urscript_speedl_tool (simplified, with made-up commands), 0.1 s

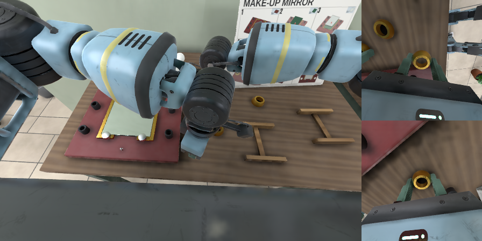R 90 419 325, 0 100 0, 38 0 92, 46. L 45 371 142, 0 100 1, -44 1 -90, 47. Base. Camera 1234, 0 85 52, 100 0 0

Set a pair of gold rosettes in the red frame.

right: speedl(in_tool([0.033, -0.084, -0.121, 0.00, 0.00, 0.00]), a=5)
right: rq_move(173)
left: speedl(in_tool([-0.271, 0.082, -0.081, 0.00, -0.03, 0.26]), a=5)
left: rq_move(170)
set_base([0.000, 0.000, 0.00])
